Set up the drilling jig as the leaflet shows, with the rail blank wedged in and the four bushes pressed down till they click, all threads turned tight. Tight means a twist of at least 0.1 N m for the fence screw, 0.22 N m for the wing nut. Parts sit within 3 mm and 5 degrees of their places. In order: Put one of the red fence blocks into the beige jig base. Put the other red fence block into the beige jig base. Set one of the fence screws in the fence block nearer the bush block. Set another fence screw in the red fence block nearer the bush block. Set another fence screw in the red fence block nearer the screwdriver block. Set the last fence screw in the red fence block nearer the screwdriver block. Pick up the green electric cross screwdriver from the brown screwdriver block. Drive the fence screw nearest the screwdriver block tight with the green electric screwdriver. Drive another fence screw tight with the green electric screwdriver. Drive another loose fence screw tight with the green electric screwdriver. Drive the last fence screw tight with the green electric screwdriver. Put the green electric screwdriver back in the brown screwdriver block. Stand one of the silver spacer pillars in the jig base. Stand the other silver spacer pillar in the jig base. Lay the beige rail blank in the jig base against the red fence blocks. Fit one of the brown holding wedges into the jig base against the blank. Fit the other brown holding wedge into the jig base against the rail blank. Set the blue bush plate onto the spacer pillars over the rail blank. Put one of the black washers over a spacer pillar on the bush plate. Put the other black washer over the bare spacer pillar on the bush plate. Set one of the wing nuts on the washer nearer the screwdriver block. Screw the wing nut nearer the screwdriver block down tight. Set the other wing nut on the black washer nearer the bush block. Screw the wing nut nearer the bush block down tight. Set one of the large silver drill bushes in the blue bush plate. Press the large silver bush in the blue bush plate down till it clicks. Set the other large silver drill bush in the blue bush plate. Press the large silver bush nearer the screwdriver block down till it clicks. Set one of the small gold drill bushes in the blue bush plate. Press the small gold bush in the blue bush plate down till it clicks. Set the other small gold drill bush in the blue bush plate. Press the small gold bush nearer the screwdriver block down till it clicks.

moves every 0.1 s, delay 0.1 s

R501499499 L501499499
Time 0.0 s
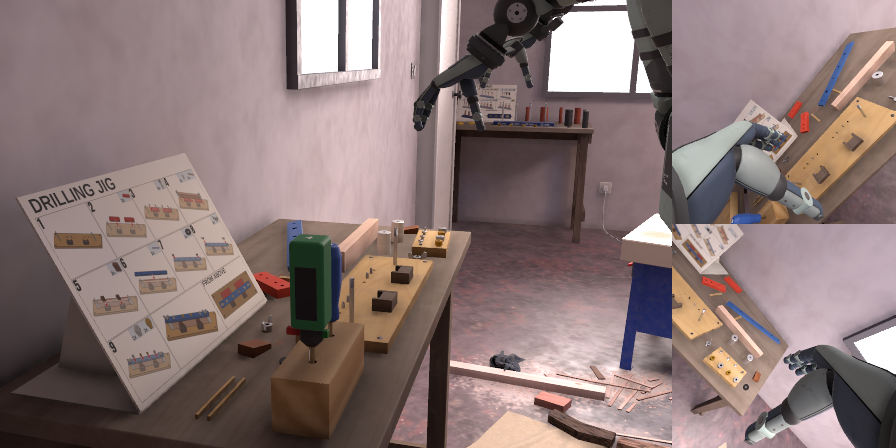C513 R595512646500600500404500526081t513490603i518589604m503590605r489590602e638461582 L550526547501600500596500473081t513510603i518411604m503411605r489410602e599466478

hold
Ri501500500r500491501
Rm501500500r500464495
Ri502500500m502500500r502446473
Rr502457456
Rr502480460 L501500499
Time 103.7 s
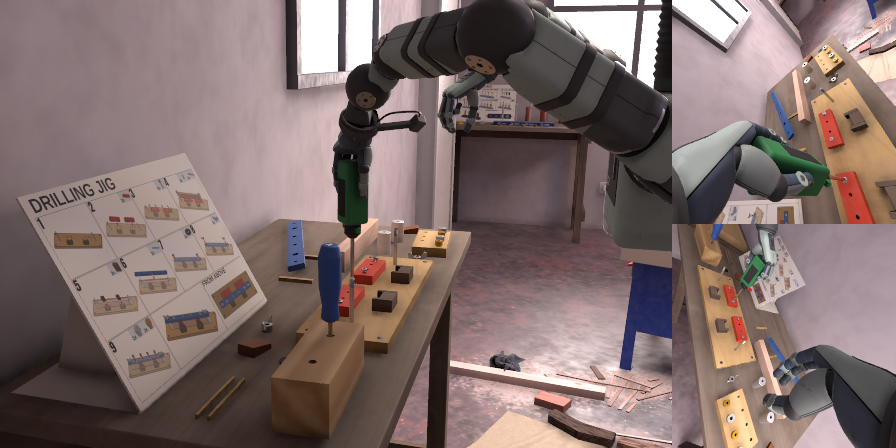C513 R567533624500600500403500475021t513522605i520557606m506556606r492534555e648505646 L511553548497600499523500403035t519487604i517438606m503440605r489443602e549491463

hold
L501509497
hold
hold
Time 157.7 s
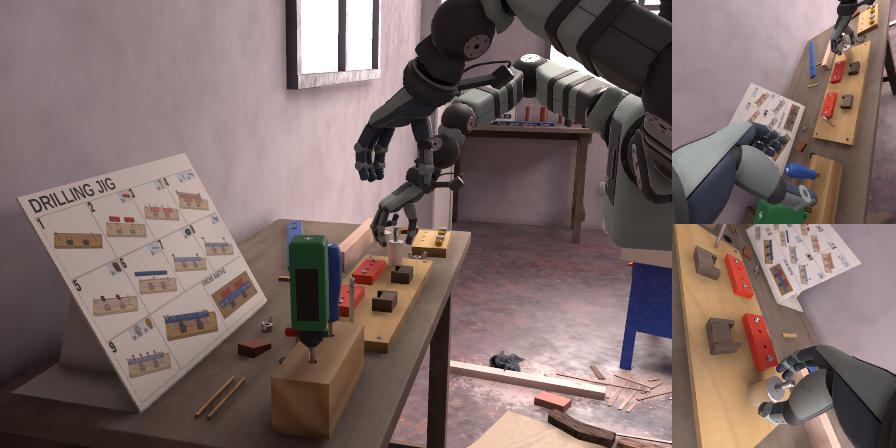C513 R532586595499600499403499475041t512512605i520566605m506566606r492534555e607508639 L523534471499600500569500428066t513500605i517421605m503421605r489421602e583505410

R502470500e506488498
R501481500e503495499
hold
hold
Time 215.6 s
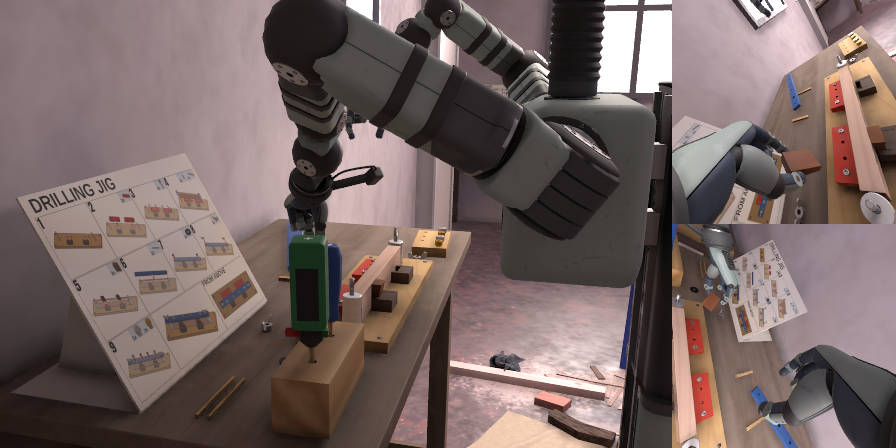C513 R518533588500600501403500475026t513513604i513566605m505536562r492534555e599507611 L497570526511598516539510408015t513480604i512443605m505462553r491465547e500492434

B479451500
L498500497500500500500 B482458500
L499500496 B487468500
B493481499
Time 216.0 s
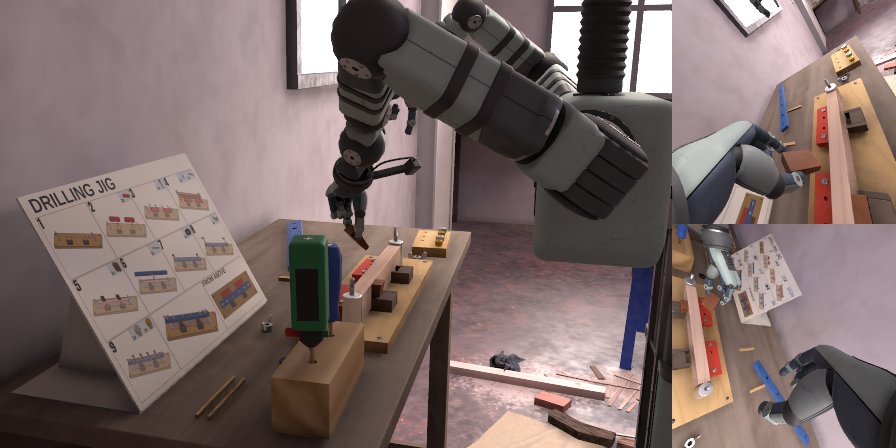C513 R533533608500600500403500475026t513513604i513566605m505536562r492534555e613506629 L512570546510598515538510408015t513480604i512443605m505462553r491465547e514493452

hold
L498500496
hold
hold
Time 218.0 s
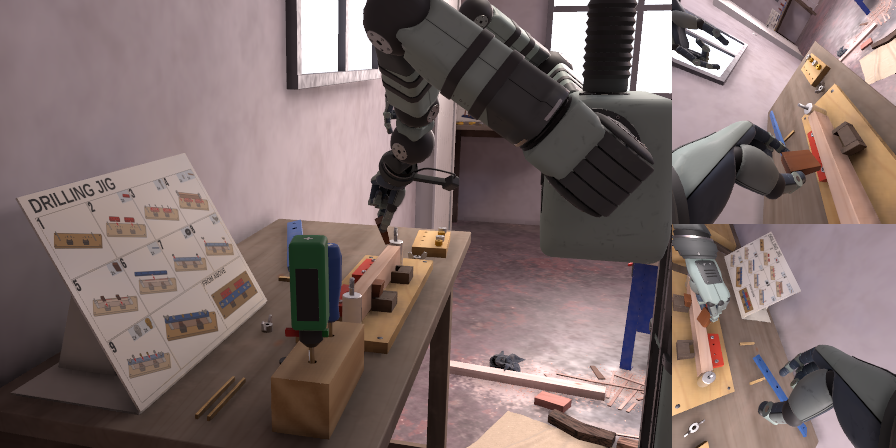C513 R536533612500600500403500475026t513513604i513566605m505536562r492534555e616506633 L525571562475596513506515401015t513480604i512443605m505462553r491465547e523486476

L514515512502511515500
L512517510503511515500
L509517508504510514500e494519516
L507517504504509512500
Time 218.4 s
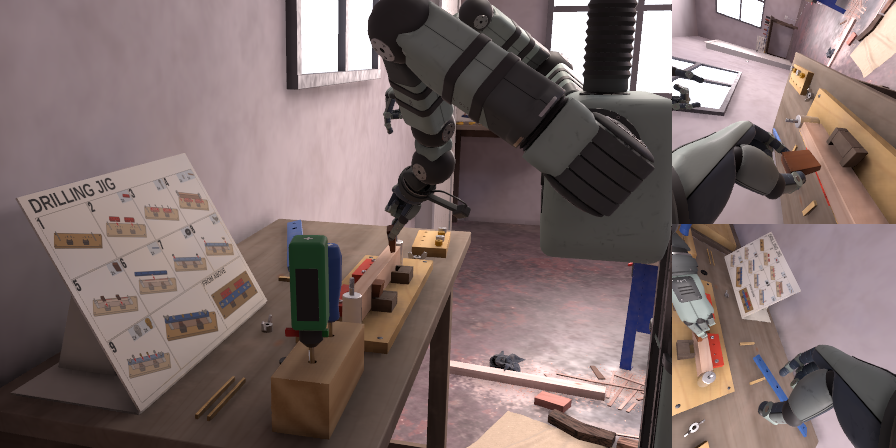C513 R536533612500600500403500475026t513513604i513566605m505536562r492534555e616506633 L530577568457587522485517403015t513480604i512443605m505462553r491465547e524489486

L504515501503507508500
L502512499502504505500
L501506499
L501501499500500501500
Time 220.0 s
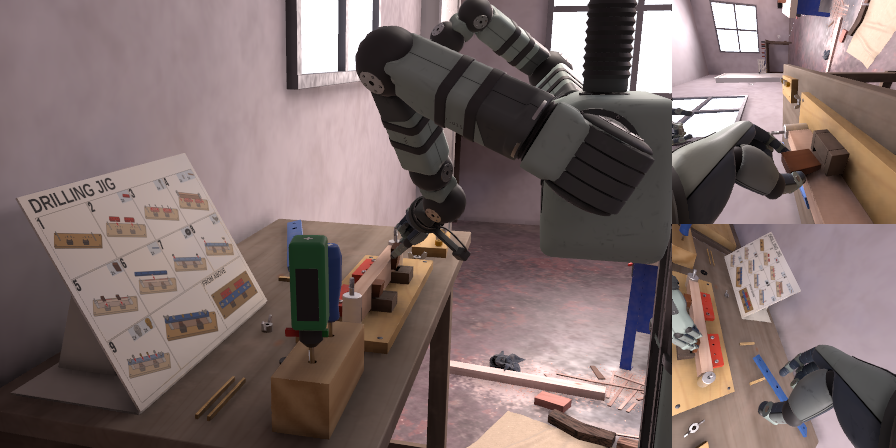C513 R535533612500600500403500475026t513513604i513566605m505536562r492534555e616506633 L533586570445576535469520407014t513480604i512443605m505462553r491465547e521499491

L500501496
L500500496
L500500497499500500500
L500501499497500501500
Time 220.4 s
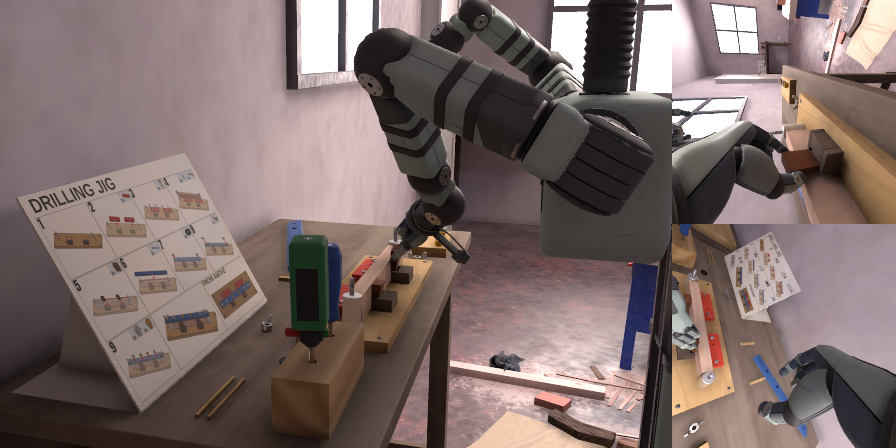C513 R536533611500600500403500475026t513513604i513566605m505536562r492534555e616506633 L532587569445576535468520407014t513480604i512443605m505462553r491465547e520500491

L501502501495500502500
L501503502493500502500
L501504502492500502500
L501503502493499502500
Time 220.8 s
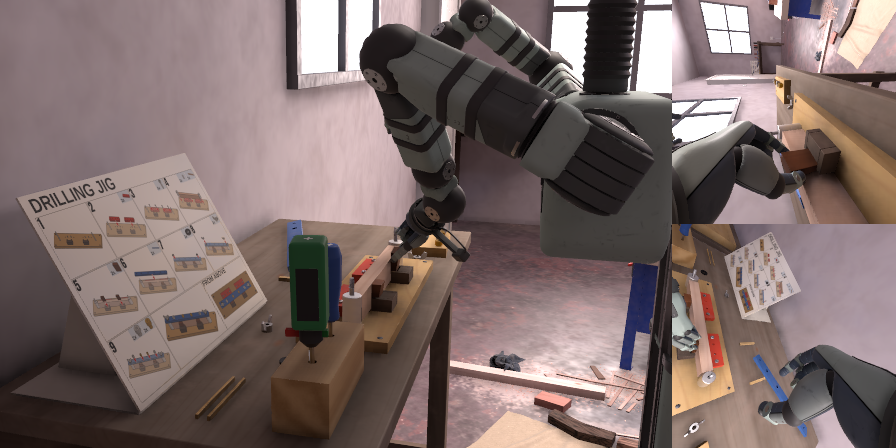C513 R536533612500600500403500475026t513513604i513566605m505536562r492534555e616506633 L533588570444577530468513406014t513479604i512443605m505462553r491465547e523498494

L501504502493499502500
L501504502494500502500e505502509
L501504501496500501500e501504505
L500505500e500505504
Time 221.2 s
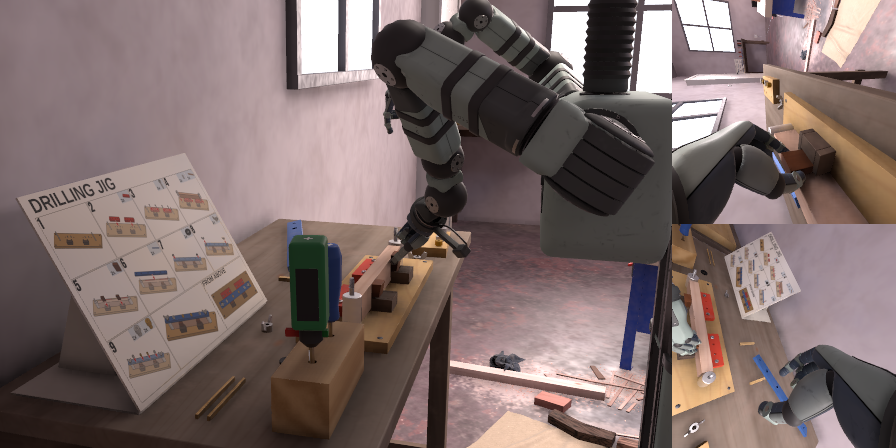C513 R536533612500600500403500475026t513513604i513566605m505536562r492534555e616506633 L533590571441578522468502405014t513480604i512443605m505462553r491465547e526497498

L500505499e497507502
L500505499e495509500
L500503499e495508499
Le498504500
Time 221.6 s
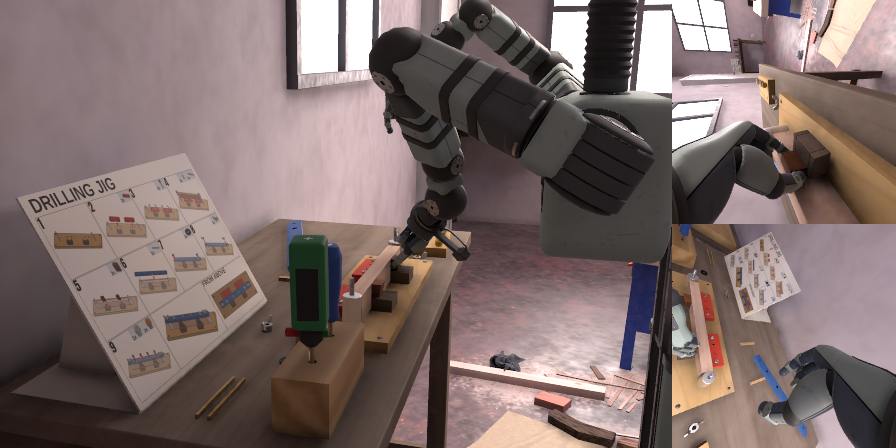C513 R536533611500600500403500475026t513513604i513566605m505536562r492534555e616506633 L533592571441578521468501405014t513480604i512443605m505462553r491465547e525500499

L500502499
hold
hold
L500500499
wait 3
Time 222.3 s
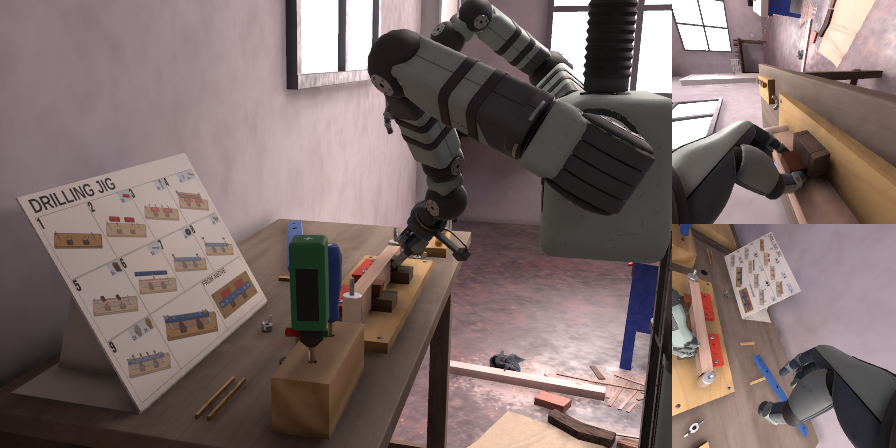C513 R536533612500600500403500475026t513513604i513566605m505536562r492534555e616506633 L533592571441578520468501405014t512480604i512443605m505462553r491465547e525500499

L501499499
hold
hold
hold
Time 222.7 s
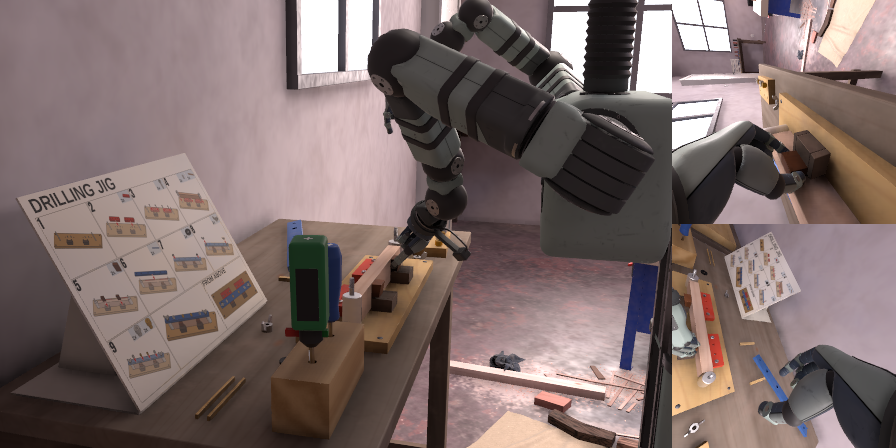C513 R536533612500600500403500475026t513513604i513566605m505536562r492534555e616506633 L533592571441578520468501405014t513480604i512443605m505462553r491465547e525500499

L500500499t502487497i502514496r500499500
L500501499t501495499i501505499
L500502499t500501500i500499500r500501500
Lr500501500
Lt500501500i500499500
hold
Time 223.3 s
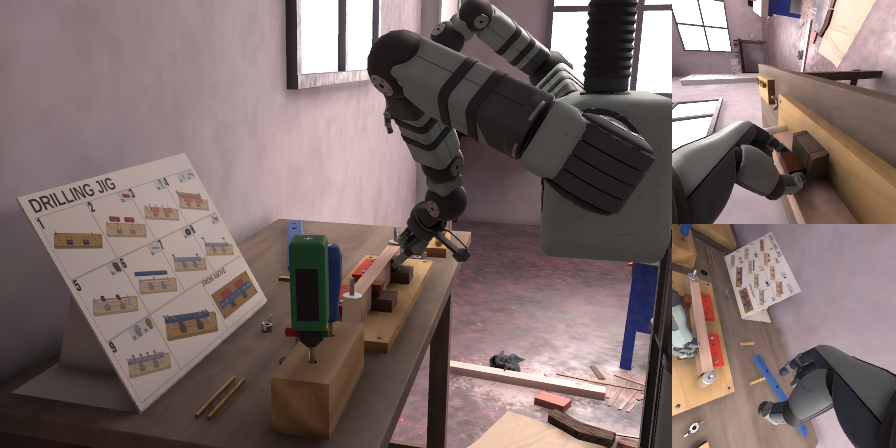C513 R536533611500600500403500475026t513513604i513566605m505536562r492534555e616506633 L533592571441578521468501405017t513481604i512441605m505462553r491465547e525500499

Lt500503500i500498500
Lt499507500i500493500m500501502r500500502
Lt499508500m500501506r500501505
Lt499508500m500502506
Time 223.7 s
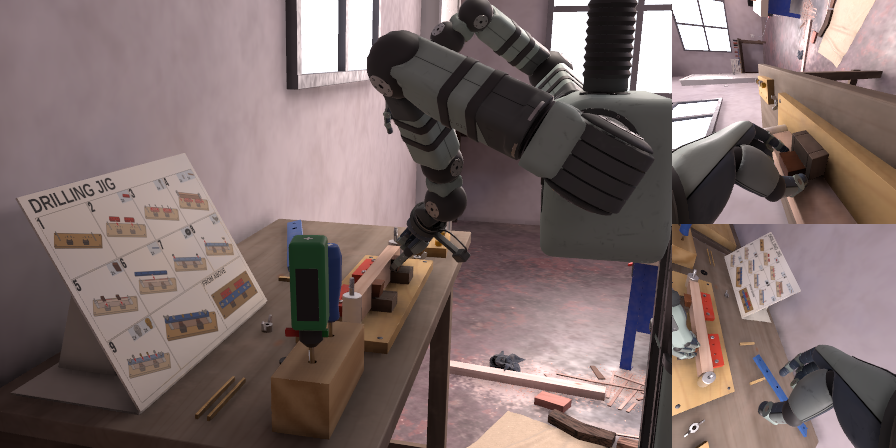C513 R536533612500600500403500475026t513513604i513566605m505536562r492534555e616506633 L533593571441578520468501405022t513485604i512436605m505463554r491465548e525500499

Lt499506500m500500506r500501505
Lm500500504r500500504
Li501500500r500500503
Lm500500502
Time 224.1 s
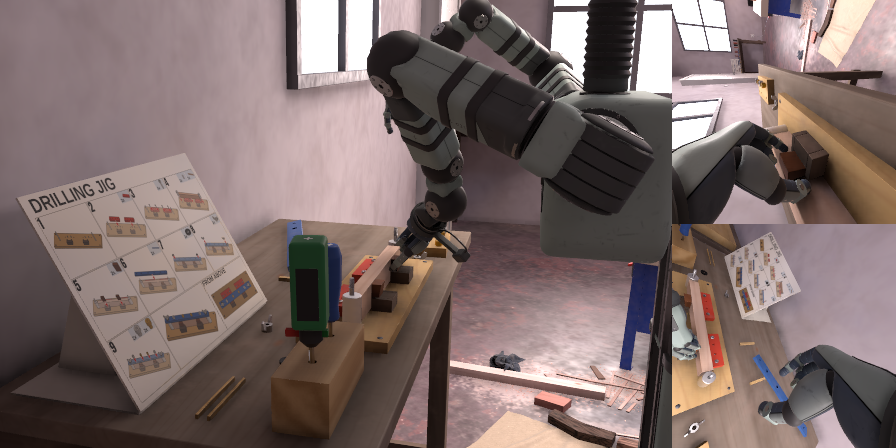C513 R536533612500600500403500475026t513513604i513566605m505536562r492534555e616506633 L533593571441578520468501405029t513490604i512433605m505464561r491466554e525500499

hold
L501493499t499500501
L501485499
L501483499t499499501
L501485499t499498500
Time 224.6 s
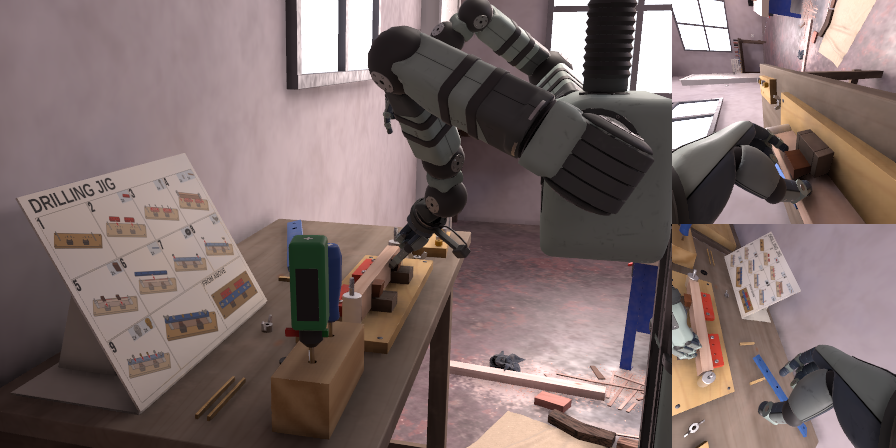C513 R535533612500600500403500475026t513513604i513566605m505536562r492534555e616506633 L533590571441578520468501405030t513491605i513434605m505464562r491466555e525498498

L501490499t499498500
Lt500497499
hold
hold
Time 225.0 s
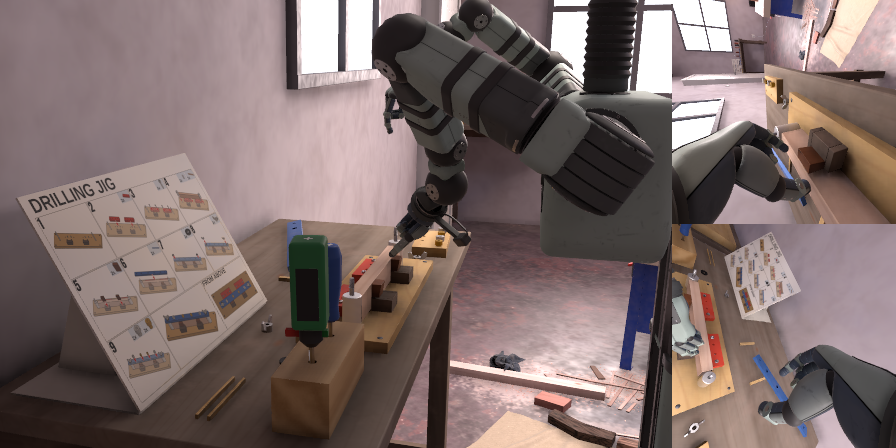C513 R536533612500600500403500475026t513513604i513566605m505536562r492534555e616506633 L533586571441578521468501405026t512488604i513434605m505464562r491466555e526495497

hold
hold
hold
L500500498
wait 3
Rt500499500i500501500m500500501
Rt500495501i501506501m499501509
Rt500487501i503512501m499510527
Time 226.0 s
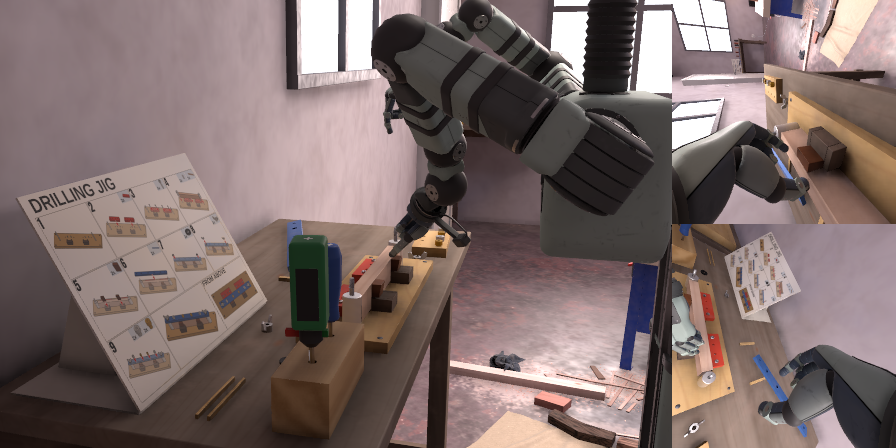C513 R536533612500600500403500475026t513513604i513566605m505536562r492534555e616506633 L533586571441578521468501405026t512487604i513434605m505464562r491466555e526495497

Rt500481499i505518499m499534539
Rt500482498i505517498m501545533
Ri504511498m501542516
Rm501525503
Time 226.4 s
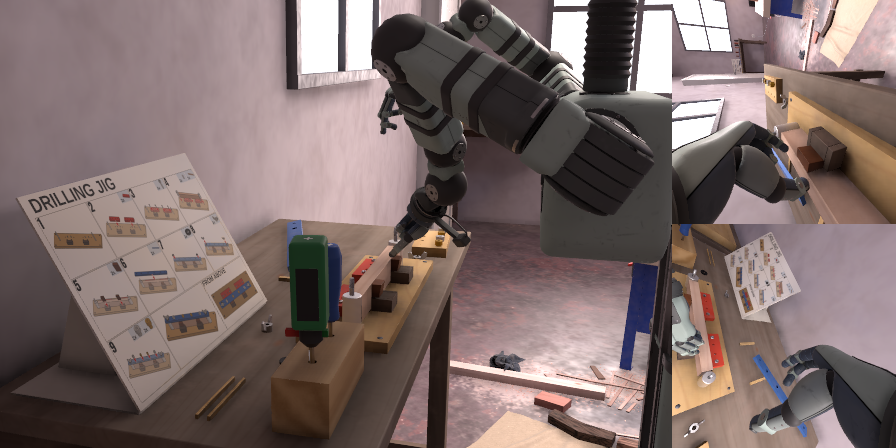C513 R536533612500600500403500475057t512498605i517582606m504554597r492534555e616506633 L533586571441578521468501405026t512487604i513434605m505464562r491466555e526495497

Rm500512500
Rm500505499
hold
hold
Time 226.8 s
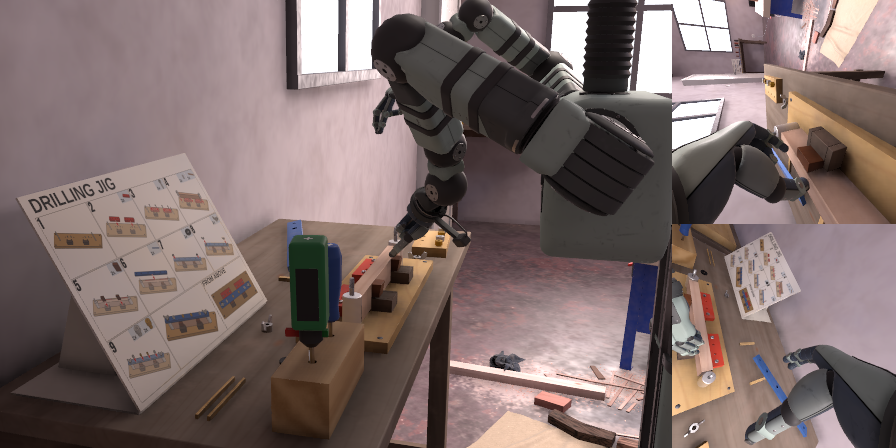C513 R536533612500600500403500475081t512490603i520589604m505589606r492534555e616506633 L533586571441578521468501405026t512487604i513434605m505464562r491466555e526495497

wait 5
R494508504500501500500t500505501i500496501m500498500 L498491489500497498500
R485518510t500508501i500492501m500495500 L494482478500493496500
R478526514500502500500t500508501i500492501m500494500 L489477467499490494500
R474531517500503500500t500506500i500494500m500494500 L487476460498489493500
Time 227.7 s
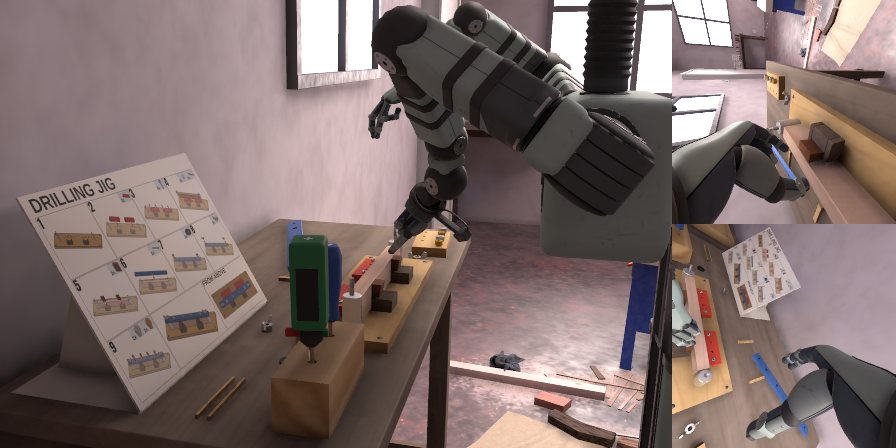C513 R532537614500600500403500476080t513494604i520585605m505588605r492534555e615507634 L531582567442580518473502404026t512487604i513434605m505464562r491466555e526491493

R472534519501503501500t500505500i500495500m500494500 L485475455499488492500e499479455
R471535520501503501500t500505500i500495500m500494500 L485475453499487492500e500481450
R470536520500503501500t500506500i500495500m500494500 L485475453499487492500e504484448
R470536520500503501500t500506500i500495500m500495500 L485476453500487492500
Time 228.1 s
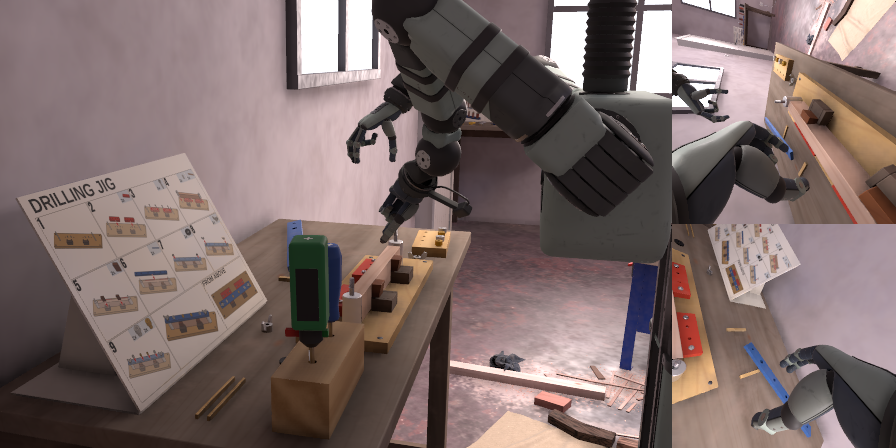C513 R520551623500600500402500480065t513501604i520577605m505580605r492534555e609508634 L524572548450586506490501400026t512487604i513434605m505464562r491466555e525482473

R471536520500503501500t500505500i500495500m500495500 L485477453500487492500
R471536520501503500500t500505500i500495500m500495500 L484476453500487491500
R471536520501503500500t500505500i500495500m500495500 L484477452501486491500
R471536519500503501500t500504500i500495500m500495500 L484478451502486492500
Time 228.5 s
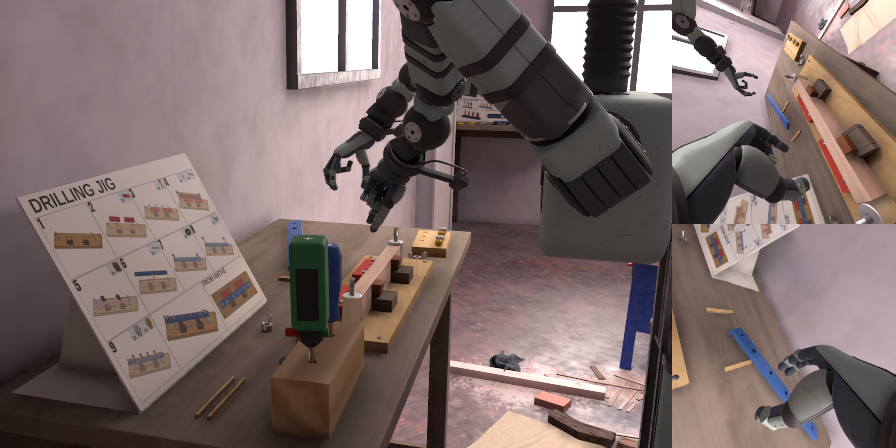C513 R507567632501600500401501485052t513507604i520571605m505574605r492534555e598509634 L517562528460592497510501401026t512487604i513434605m505464562r491466555e530477448

R472536519500504501500t500504500i500495500m500495500 L484478451502487492500e519513443
R473536518500504501500t500504500i500495500m500495500 L484478452502487492500e520518447
R475534516t500504500i500495500m500495500 L484478451502487492500e522520452
R479530513500502501500t500504500i500495500m500495500 L484478451502487492500e520526457
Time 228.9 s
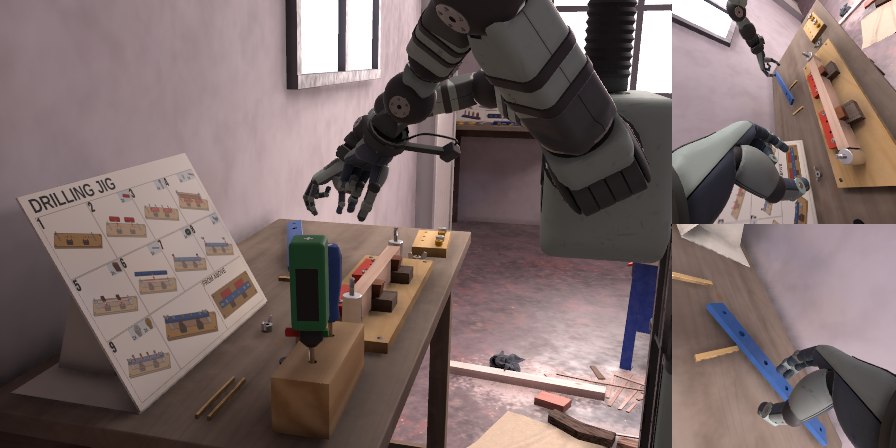C513 R494584641500600500401500490041t513512604i520565605m505568605r492534555e583514631 L510552507473596493530502405026t512487604i513434605m505464562r491466555e538482422

R487522509t500504500i500495500m500495500 L484478452503487493500e513534462
R494516504t500504500i500495500m500496500 L484480451503487493500e507538469
R498508501t500504500i500495500m500496500 L484480450504487493500e508532476
Rt500504500i500495500m500496500 L484480450504487493500e511523482
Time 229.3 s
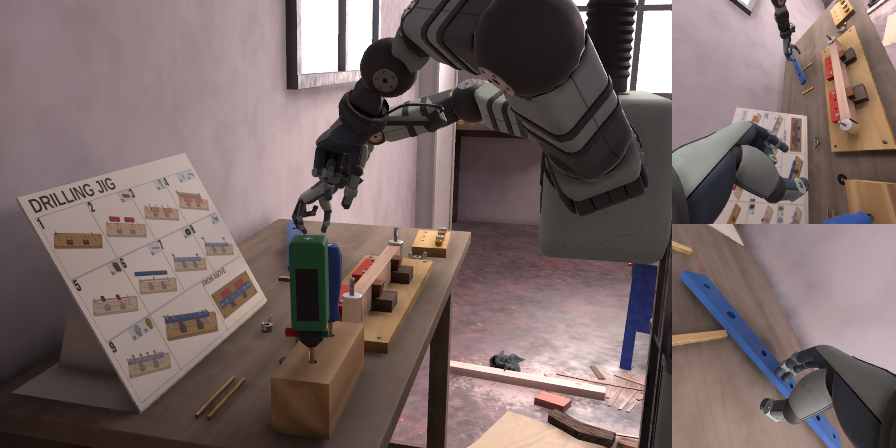C513 R488594646500600500400500491031t513517604i520559605m505562605r492534555e574521628 L502543486486599494548501412026t512487604i513434605m505464562r491466555e545497405

Rt500504500i500495500m500496500 L485481451504488494500
Rt500504500i500495500m500496500 L486484454504488494500
Rt500504500i500495500m500496500 L487489462503490495500
Rt500505500i500495500m500496500 L490494471502492497500
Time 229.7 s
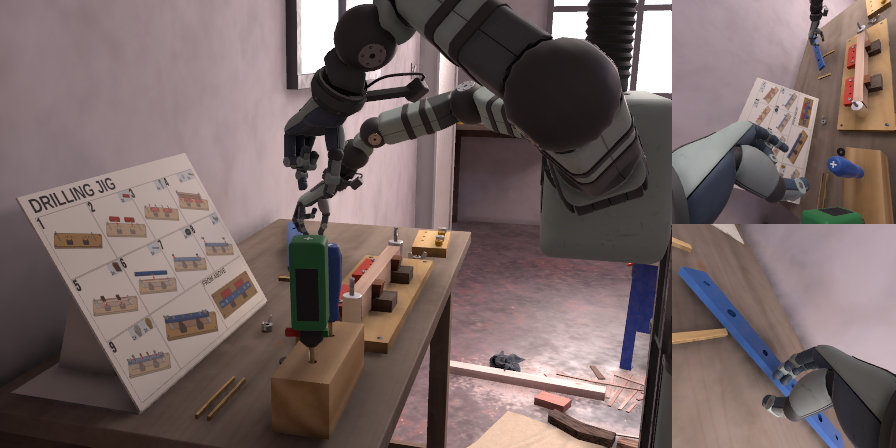C513 R488595646500600500400500492021t513521605i520553605m505557605r492534555e574521628 L496536466496600499563502423026t512487604i513434605m505464562r491466555e550506397

Ri500496500m500496500 L495497484
Rt500505500m500496500 L499498495500499500500
Rt500505500m500496500
Rt500505500m500496500
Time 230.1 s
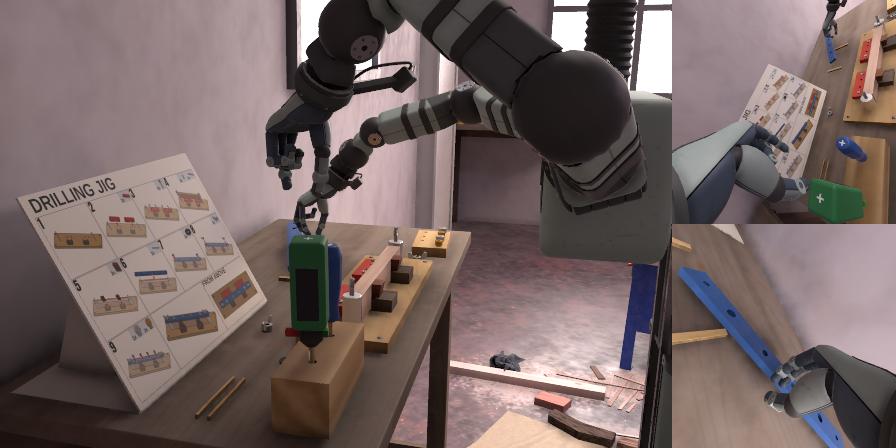C513 R487595646500600500400500492011t513526605i520548605m505552605r492534555e574521628 L492534458500600501569501427026t512487604i513434605m505464562r491466555e551508396

Rt500502500i500498500m500499500
Rt500507498i500496499m500497499r500500499
Rt500501500i501500500m500498500r500500501
Rt500505498i500499499m500498499r499500500
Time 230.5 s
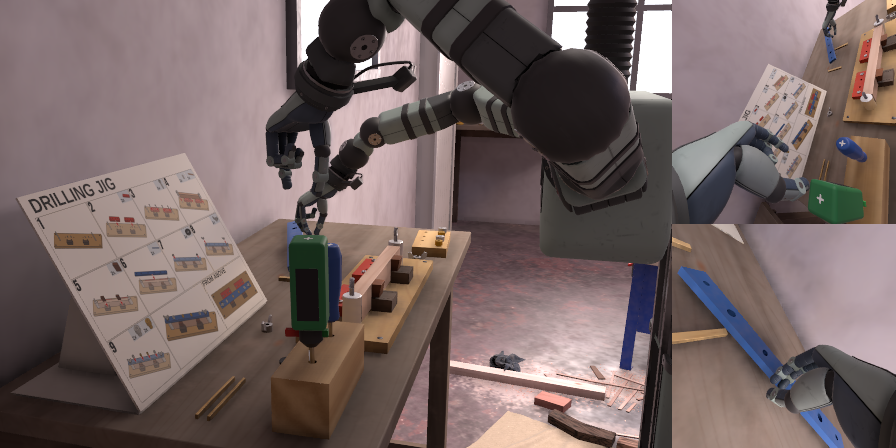C513 R487595646500600500400500492003t513531604i520546605m505549605r492534555e574521628 L492534458500600501569501427026t512487604i513434605m505464562r491466555e551507396

Rt500498501i500502501m500499501r500500501
hold
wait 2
R501505499501501500500
R501511499
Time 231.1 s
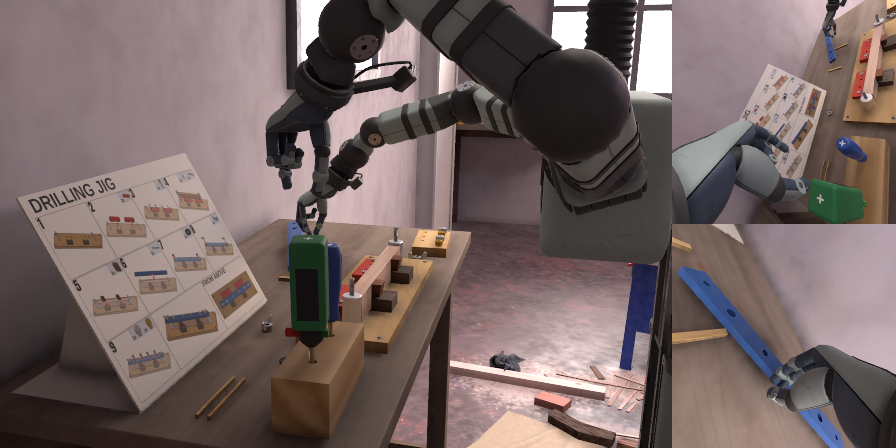C513 R487595646500600500400500492003t513531605i520547606m505547606r492534556e574521628 L492534458499600501569501427026t512487604i513434605m505464562r491466555e551507396

R499513499
R496510500
R492505499
R489501498
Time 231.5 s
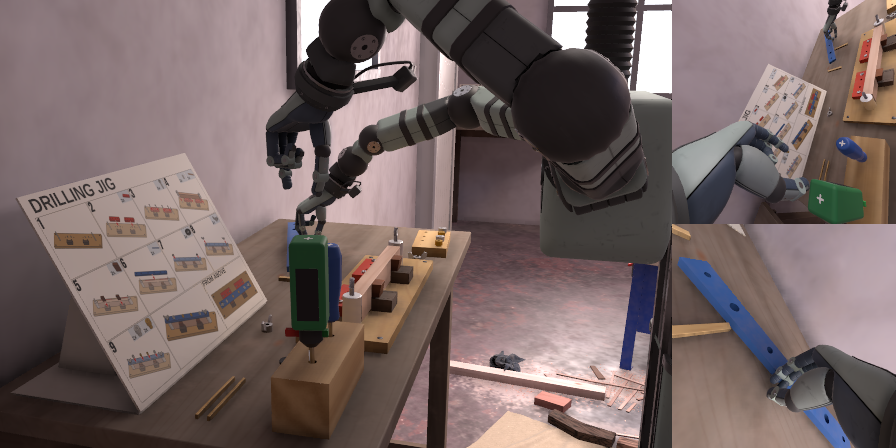C513 R487600646500600501400500493003t513531605i520547606m505546605r492534556e572524627 L492534458499600501569501427026t512487604i513434605m505464562r491466555e551507396

R493495498m501503501
R498490499i500501500m501504501 L501500500
R502487500
R505486500
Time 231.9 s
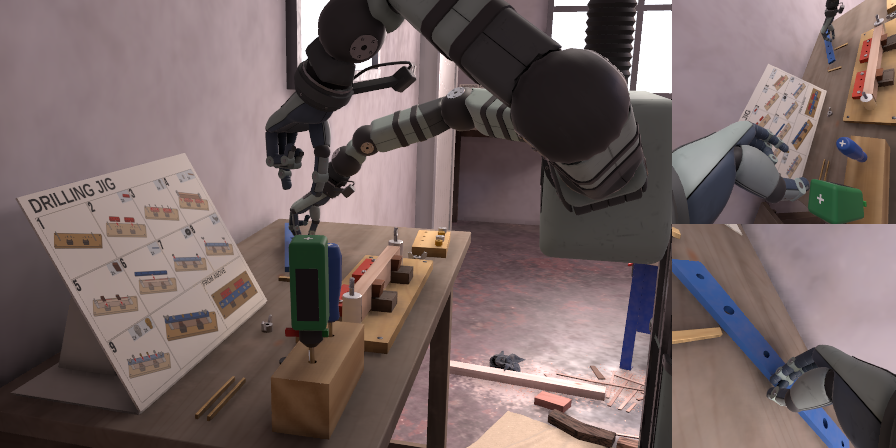C513 R483599646500600501400500492003t513531605i520547606m505547605r492534556e569524625 L492534458500600501569501427026t512487604i513434605m505464562r491466555e551507396

R505491500
Rm500499500
hold
hold
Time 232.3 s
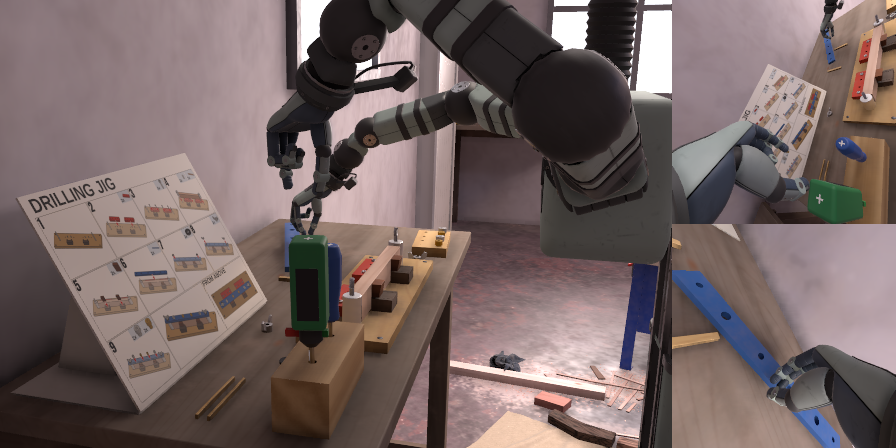C513 R484595646500600501400500493003t513531605i520547606m506548605r492534556e571522626 L493534458499600501569501427026t512487604i513434605m505464562r491466555e551507396

hold
R494495499t500499500i500501500m500501500
R488493498t500496500i500505500m500505500
R484498498499500501500t500492500i500508500m500508500
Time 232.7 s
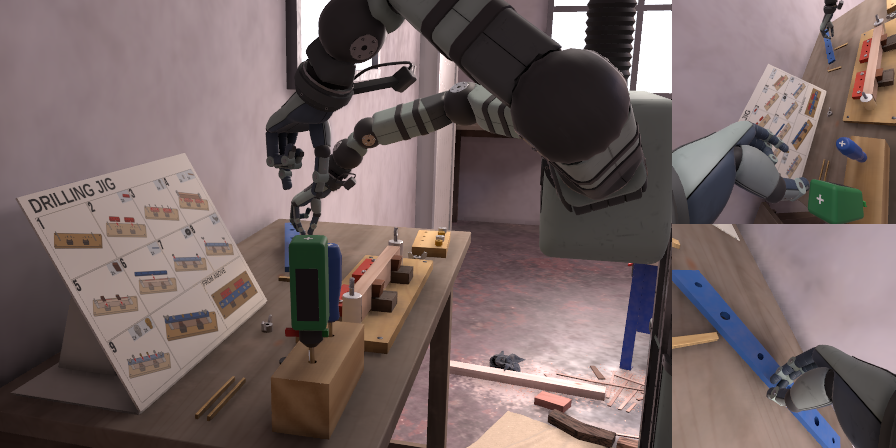C513 R483594646500600501400500492003t513531605i520547606m506547605r492534556e570522625 L493534458499600501569501427026t512487604i513434605m505464562r491466555e551507396

R483504498t500490500i500511500m500511500
R489508498500499501500t500489500i500511500m500511500
R496509499t500488500i500511500m500511500
R500506500500500501500t500488500i500511500m500511500
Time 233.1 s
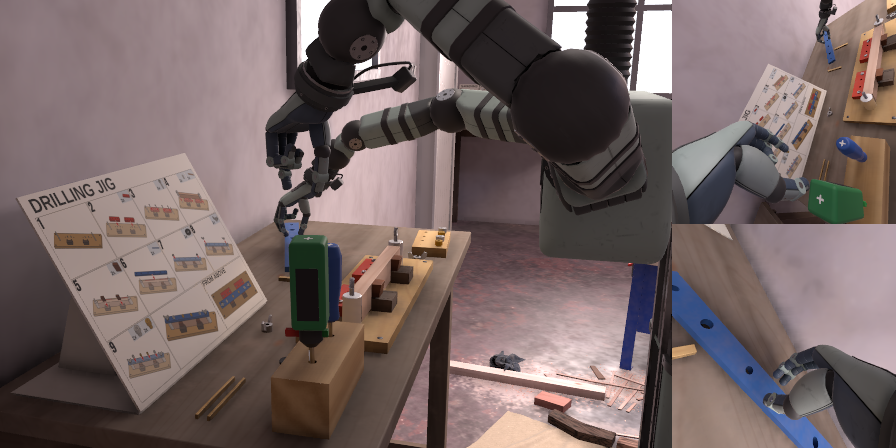C513 R477595645499600500400499492021t513523605i520556606m506556605r492534556e563525620 L492534458499600501569501427026t512487604i513434605m505464562r491466555e551507396

Rt500488500i500512500m500511500
Rt500490500i500510500m500510500
hold
hold
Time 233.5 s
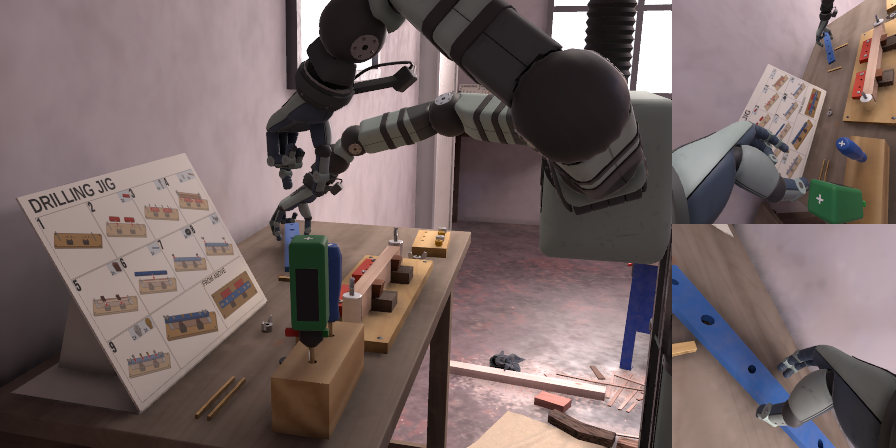C513 R476598645498600500400498492051t513508605i520572606m506571605r492534556e562527620 L493534458499600501569501427026t512487604i513434605m505464562r491466555e551507396

hold
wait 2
R502503500m500498500
R502508500t500504500i500496500m500495500
R502509500t500507500i500493500m500491500
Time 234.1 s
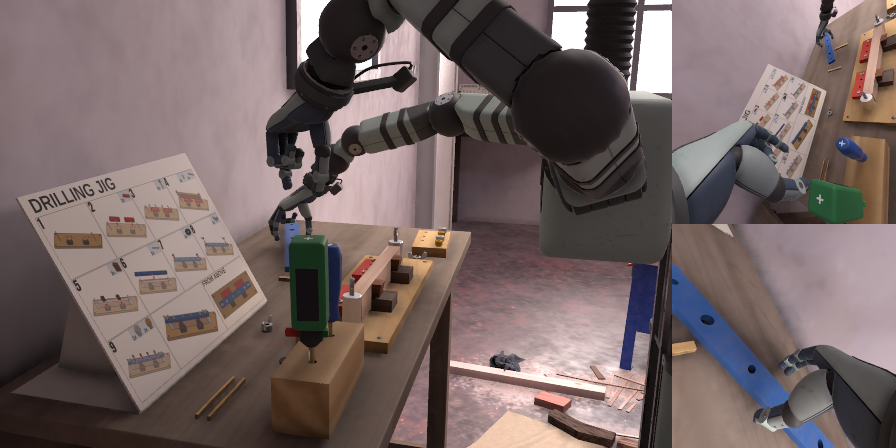C513 R476598645498600500400498492057t513504605i520574606m506574605r492534556e562527620 L492534458499600501569501427026t512487604i513434605m505464562r491466555e551507396

R502508499t500510500i500490500m500490500
Rt500510500i500489500m500489500
Rt500510500i500490500m500495500
R501499500t500505500i500495500m499500500
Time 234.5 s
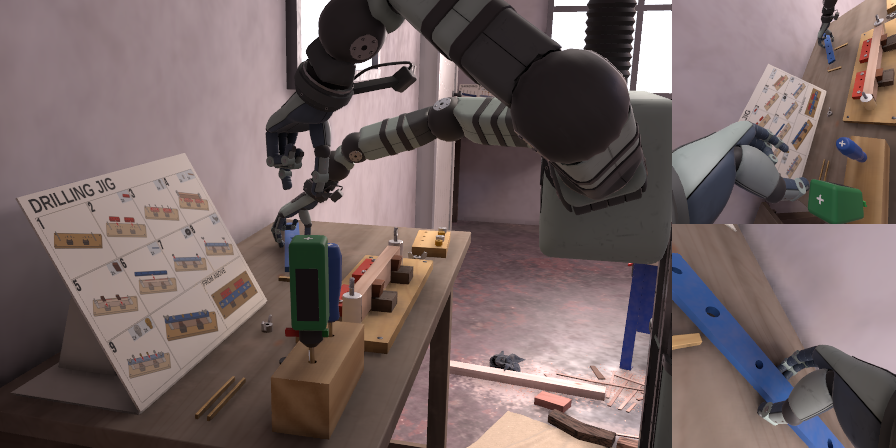C513 R476601645498600500400498492038t513513605i520564606m506564605r492534556e562529620 L492534458499600501569501427026t512487604i513434605m505464562r491466555e551507396

Rt500500499i500498499m499498499
Rt501511497i499493498m499493498r500500498
Rt502523493i499487497m500487496
Rt503531490i498484496m500485495r500500497
hold
